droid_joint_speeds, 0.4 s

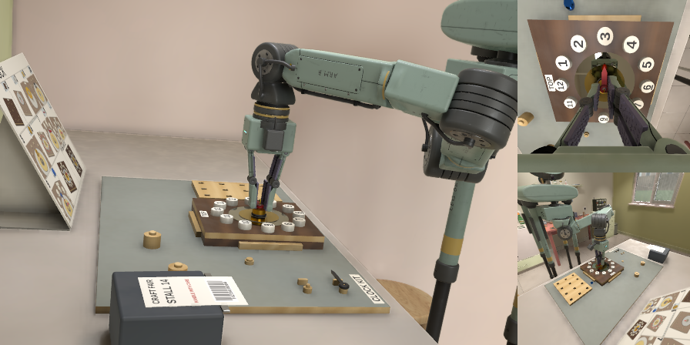R joints -68 108 77 122 68 90 33, 612 20 70, 1 0 -100, -100 0 -1, 13. Torso joints 618. Base. Camera 890 1080 383, -24 -94 -24, -97 22 11

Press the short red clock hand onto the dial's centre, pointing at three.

[0.00, 0.01, -0.03, -0.01, -0.02, 0.02, 0.00, 1.00, -0.001, 0.000, 0.000, 0.000]
